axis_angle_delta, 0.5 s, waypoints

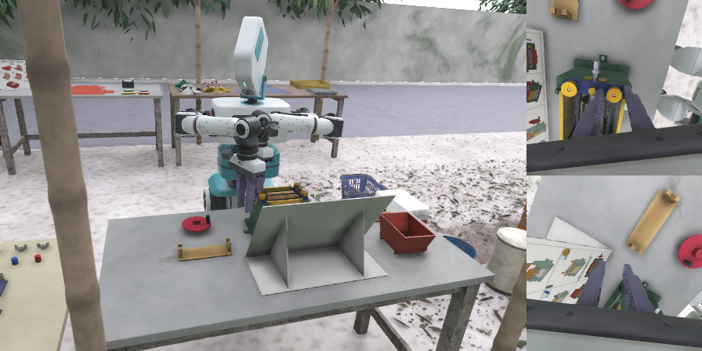R 599 -140 197, 0 0 -100, -91 -42 0, 32. L 394 -48 169, -1 0 -100, -95 -32 1, 35. Base. Camera 1664 -391 748, -89 26 -37, 26 97 5

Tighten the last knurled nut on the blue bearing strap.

right position: 0.0 0.0 0.0; gripper: 3.1
left position: 0.0 0.0 0.9; rotation: 0.00 -0.01 1.00 29.9; gripper: 3.2
base: 0.0 0.0 0.0
